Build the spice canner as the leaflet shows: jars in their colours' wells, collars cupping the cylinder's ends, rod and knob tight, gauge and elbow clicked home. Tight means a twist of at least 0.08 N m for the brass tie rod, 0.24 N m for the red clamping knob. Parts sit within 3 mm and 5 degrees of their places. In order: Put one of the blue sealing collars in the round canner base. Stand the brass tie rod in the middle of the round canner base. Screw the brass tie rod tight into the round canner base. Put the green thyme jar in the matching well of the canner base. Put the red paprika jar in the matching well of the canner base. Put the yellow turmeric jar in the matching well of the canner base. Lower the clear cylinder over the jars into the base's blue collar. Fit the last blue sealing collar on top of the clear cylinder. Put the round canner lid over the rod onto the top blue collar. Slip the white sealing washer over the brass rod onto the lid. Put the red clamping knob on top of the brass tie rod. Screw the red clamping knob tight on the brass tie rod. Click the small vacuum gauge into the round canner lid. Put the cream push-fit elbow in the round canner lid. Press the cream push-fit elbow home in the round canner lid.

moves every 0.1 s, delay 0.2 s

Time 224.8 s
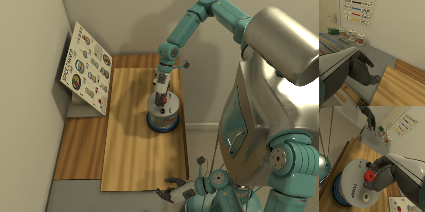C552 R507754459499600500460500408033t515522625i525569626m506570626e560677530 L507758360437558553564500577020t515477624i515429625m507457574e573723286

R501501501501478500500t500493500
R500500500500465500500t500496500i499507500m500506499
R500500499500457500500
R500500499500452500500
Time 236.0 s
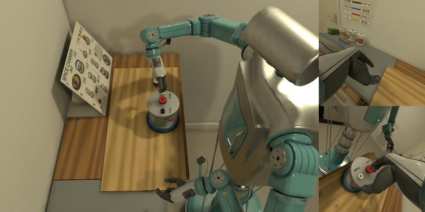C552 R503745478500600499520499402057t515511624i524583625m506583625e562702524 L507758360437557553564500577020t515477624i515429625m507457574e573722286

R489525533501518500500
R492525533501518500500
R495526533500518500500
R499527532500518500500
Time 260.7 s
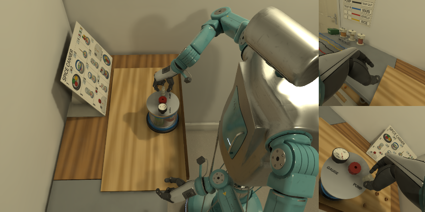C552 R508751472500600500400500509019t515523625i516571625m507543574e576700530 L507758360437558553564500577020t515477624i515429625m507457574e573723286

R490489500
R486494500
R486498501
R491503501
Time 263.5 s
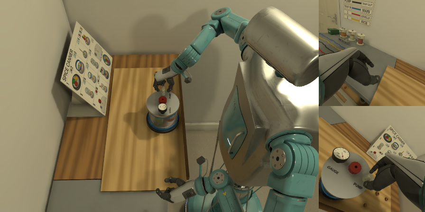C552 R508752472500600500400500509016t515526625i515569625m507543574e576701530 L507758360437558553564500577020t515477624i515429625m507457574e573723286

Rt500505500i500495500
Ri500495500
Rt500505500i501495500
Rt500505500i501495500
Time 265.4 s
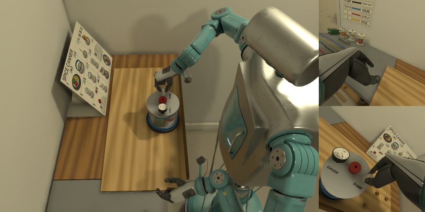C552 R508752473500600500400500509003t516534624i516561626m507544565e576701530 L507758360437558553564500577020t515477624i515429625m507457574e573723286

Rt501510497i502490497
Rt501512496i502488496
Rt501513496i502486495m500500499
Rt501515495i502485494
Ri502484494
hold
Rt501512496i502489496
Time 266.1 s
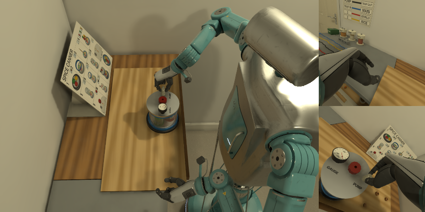C552 R508751473500600500400500509003t515534624i516560625m507545563e576700530 L507758360438558553564500577020t515477624i515429625m507457574e573723286

Rt500504499i500496499
Rt500499500i500501500
Rt500499500i500501500
Rt500498500i500502500
Rt500498500i500502500
Rt500494500i500505500m500500502
Rt500491500i500508500
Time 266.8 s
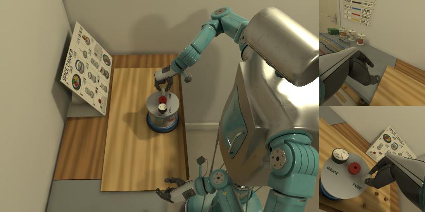C552 R508751472500600500400500509007t515532625i515562626m507545563e576700530 L507758360437558553564500577020t515477624i515429625m507457574e573723286

Rm500499507
Rm499500506
Rm499500506
Rm500500505
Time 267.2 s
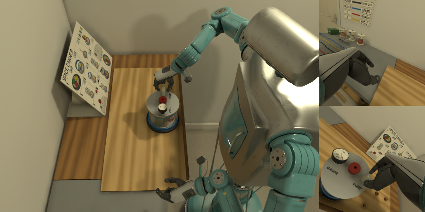C552 R508751472500600500400500509018t515524625i515570626m507544567e576700530 L507758360437558553564500577020t515477624i515429625m507457574e573723286

Rm500500502
Rm500500502
Rm500500502
hold
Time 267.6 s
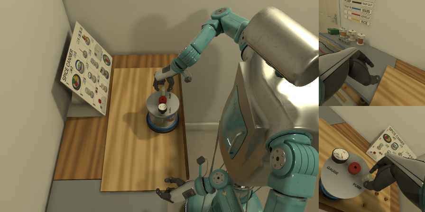C552 R508751472500600500400500509020t515523625i516571626m506544573e576700530 L507758360437558553564500577020t515477624i515429625m507457574e573723286

hold
R500493500
R499485500499500500500
R492478501496504502500
R483476502492509505500
R471479504487514509500
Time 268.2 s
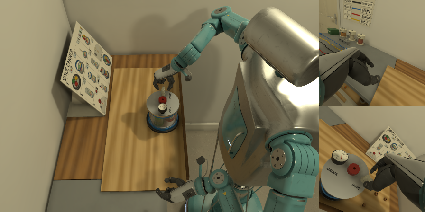C552 R508747472500600499400500510020t515523625i516571626m506544574e576698531 L507758360437557553564500577020t515477624i515429625m507457574e573723286

R462483505483518511500t500498500i500502500
R459486504481520512500t500492500i500508500e495511494
R458487504480520513500t500487500i499513500
R458487504480521513500t500483500i499517500
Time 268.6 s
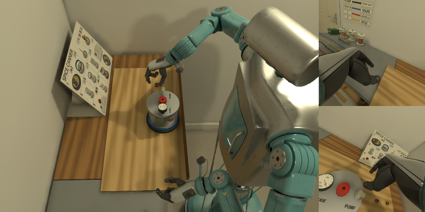C552 R494738473485597481406492532021t515522625i516572626m506544574e574700529 L507758360437558553564500577020t515477624i515429625m507457574e573723286

R459487504480521513500t500482500i500518500
R459488503481521513500t500481500i500518500
R459488503481521513500t501482498i501517498
R460488502481520513500t500488498
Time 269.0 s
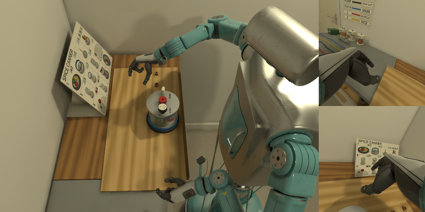C552 R476732475459583463422489562050t515503625i515592626m506544574e569711522 L507758360437558553564500577020t515477624i515429625m507457574e573722286

R462489502482519512500e480525471
R470491501486515509500e482518476
R479494500491511507500e487512482
R490497500495506504500e494506490
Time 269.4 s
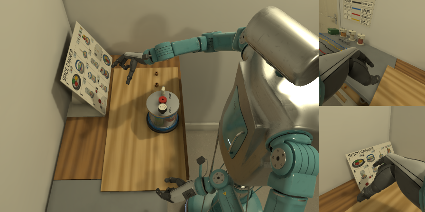C552 R460727475437565458441496581072t515488623i516605624m506544574e564720514 L507758360438558553564500577020t515477624i515429625m507457574e573723286

R497499500e499502496
hold
hold
hold
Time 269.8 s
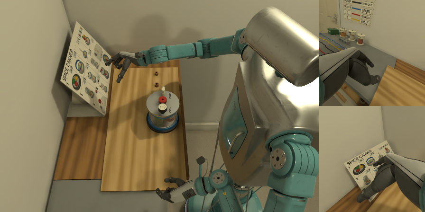C552 R454725476429557459450500587072t515488623i516606624m506544574e560723509 L507758360437557553564500577020t515477624i515429625m507457574e573723286

hold
hold
hold
hold
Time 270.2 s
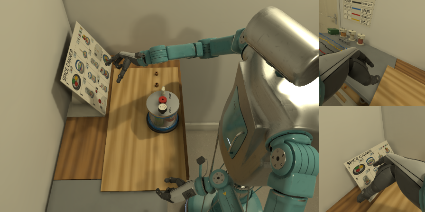C552 R454725476429557459450500587072t515488623i516606624m506544574e560723509 L507758360437558553564500577020t515477624i515429625m507457574e573723286

hold
hold
hold
hold
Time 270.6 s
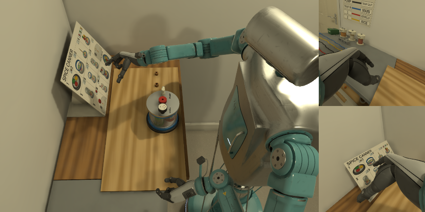C552 R454725476429557459450500587072t515488623i516606624m506544574e560723509 L507758360437558553564500577020t515477624i515429625m507457574e573723286

done
